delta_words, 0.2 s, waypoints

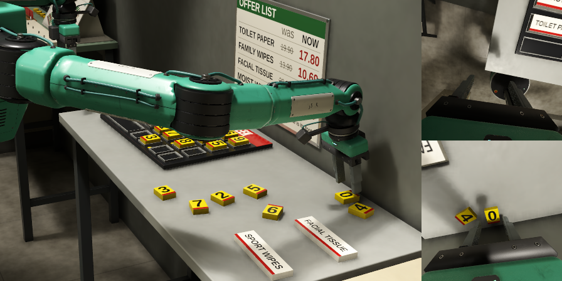R 315 649 1413, 19 98 10, -42 -1 91, 50. L -403 543 1964, 0 100 -1, 49 -1 -87, 80. Base. Camera 695, 1 37 93, 100 -2 0

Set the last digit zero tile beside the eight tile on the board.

R right 0 tipaway 0 L right 0 B500500500
